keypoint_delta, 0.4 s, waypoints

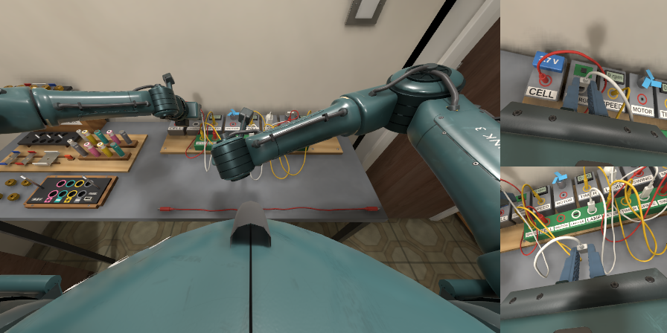R -28 371 341, 0 70 71, 100 1 -1, 16. L -208 389 535, 2 70 71, 100 -1 -1, 16. Base. Head 0 52. Camera 474, 0 79 62, 100 0 0

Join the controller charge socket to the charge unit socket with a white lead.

R500500500516500500485500500 L500505500485501501516500500 B500500500
